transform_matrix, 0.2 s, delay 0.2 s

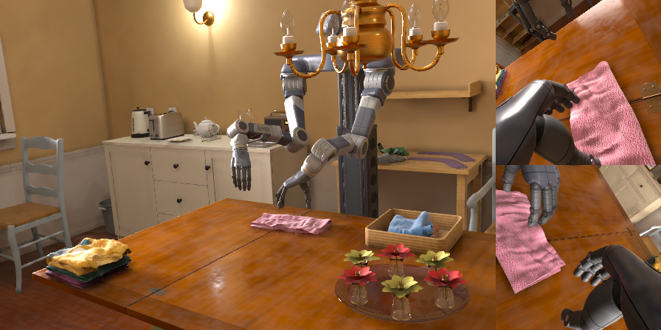R 603 -113 902, 1 0 -100, 75 66 1, 50, tips 15 14 124, 21 79 125, 4 80 125, -13 80 122, -28 82 110. L 590 100 845, 0 -3 -100, -33 94 -2, 85, tips 15 3 124, 21 -96 125, 4 -97 125, -12 -97 122, -27 -96 107. Base. Camera 2075 1108 1362, -76 -62 -19, -62 78 -7
right matrix: -0.662 0.749 0.006 0.603 0.749 0.662 0.001 -0.113 -0.003 0.005 -1.000 0.902; gripper: 0.050; thumb: 0.015 0.014 0.124; index: 0.021 0.079 0.125; middle: 0.004 0.080 0.125; ring: -0.013 0.080 0.122; little: -0.028 0.082 0.110
left matrix: -0.943 -0.332 0.002 0.590 -0.332 0.943 -0.025 0.100 0.006 -0.024 -1.000 0.845; gripper: 0.085; thumb: 0.015 0.003 0.124; index: 0.021 -0.096 0.125; middle: 0.004 -0.097 0.125; ring: -0.012 -0.097 0.122; little: -0.027 -0.096 0.107
base: 0.000 0.000 0.000

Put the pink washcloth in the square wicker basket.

left matrix: -0.981 -0.196 0.006 0.586 -0.196 0.980 -0.028 0.077 0.000 -0.028 -1.000 0.819; gripper: 0.084; index: 0.021 -0.097 0.125; little: -0.028 -0.098 0.106
